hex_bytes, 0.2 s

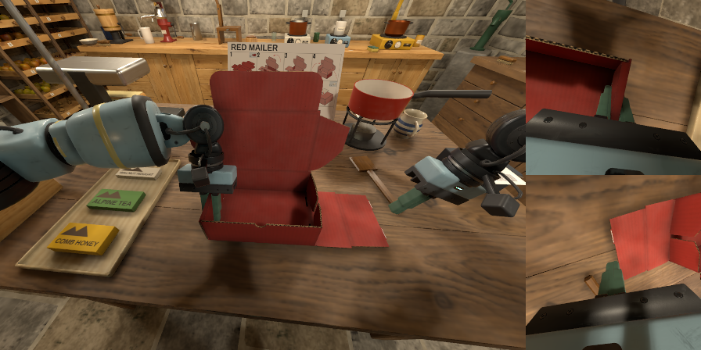R 301 334 220, -37 93 2, -93 -37 6, 0. L -116 361 213, -2 90 -43, -100 1 7, 9. Base. Head 0 46. Camera 389, 0 72 69, 100 0 0

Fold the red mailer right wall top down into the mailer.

80080882D84B7F97FEFFA80180F7FC8C77FB85FFFF800800800800800
